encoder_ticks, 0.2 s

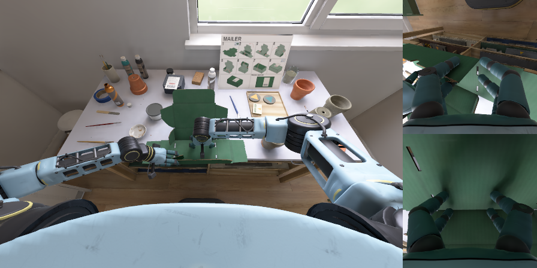R joints 64 16 -100 91 51 -73 -7, 428 2 771, 21 1 -98, -3 100 0, 70, tips 18 -44 131, 19 43 130, -19 41 131, -19 -41 131. L joints 27 67 -69 124 60 -43 -37, 331 140 786, 13 -48 -86, 3 87 -48, 33, tips 19 25 131, 19 -25 132, -19 -26 132, -19 24 131. Torso joints 711. Base. Head 1 59. Camera 117 2 1395, 51 1 -86, 1 -100 0
2777,2226,913,3086,2631,1215,1972,70,18,-44,131,19,43,130,-19,41,131,-19,-41,131,2352,2814,1263,3461,2730,1555,1627,33,19,25,131,19,-25,132,-19,-26,132,-19,24,131,711,0,0,2048,2056,2725

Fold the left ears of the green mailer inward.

2767,2225,904,3077,2614,1231,1978,68,19,-42,131,19,42,131,-19,41,131,-19,-42,131,2345,2917,1271,3482,2760,1577,1584,68,19,41,131,19,-47,130,-19,-47,130,-19,41,131,710,0,0,2048,2057,2725
